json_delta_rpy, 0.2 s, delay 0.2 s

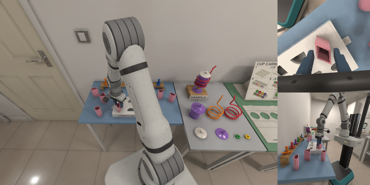R 513 33 89, 0 0 -100, 81 58 0, 41. Base. Head -25 48. Camera -4 117 768, 61 -28 -74, -42 -91 0

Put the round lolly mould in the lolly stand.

{"arm": {"position": {"x": 11.8, "y": 38.5, "z": 7.6}, "rotation": {"roll": 0.0, "pitch": -0.2, "yaw": 1.5}, "grip": 0.54}}
